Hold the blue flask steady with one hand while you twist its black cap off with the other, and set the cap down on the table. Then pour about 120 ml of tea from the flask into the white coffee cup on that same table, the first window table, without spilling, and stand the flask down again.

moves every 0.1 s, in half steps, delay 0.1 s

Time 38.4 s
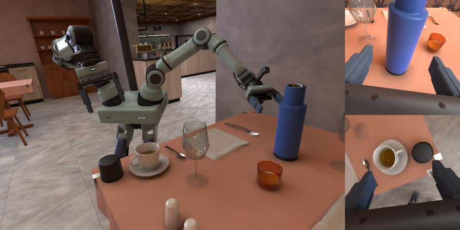C520 R444543396529591469407519468093e382504472 L589564419512534407401500488093e540497514

hold
hold
hold
hold
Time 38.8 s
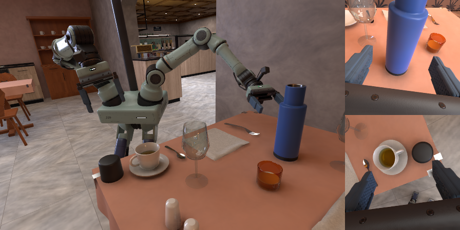C520 R444543396529591469407519468093e382504472 L589564419512534407401500488093e540497514

hold
hold
hold
hold
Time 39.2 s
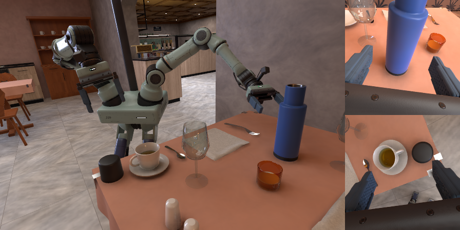C520 R444543396529591469407519468093e382504472 L589564419512534407401500488093e540497514

done
